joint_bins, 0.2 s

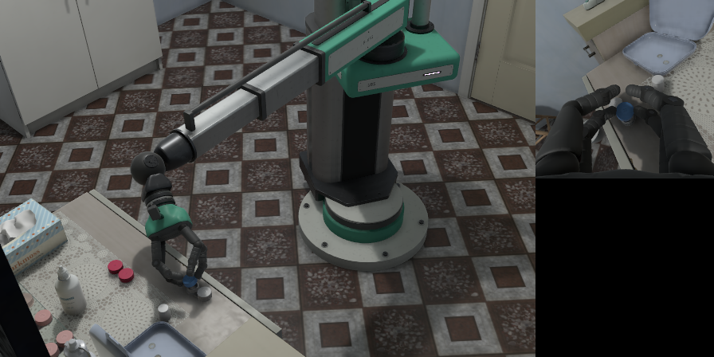R joints 56 199 199 58 -68 31, 755 -692 752, 86 14 -49, 0 -96 -27, 6, tips 18 -13 144, 18 9 143, -18 20 146, -18 -20 146. Torso joints 541. Camera 1660 -700 1742, -75 16 -64, 24 97 -5

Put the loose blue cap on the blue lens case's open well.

128 129 129 124 127 130 13 128 128 128 128 128 128 128 128 128 128 128 128 128
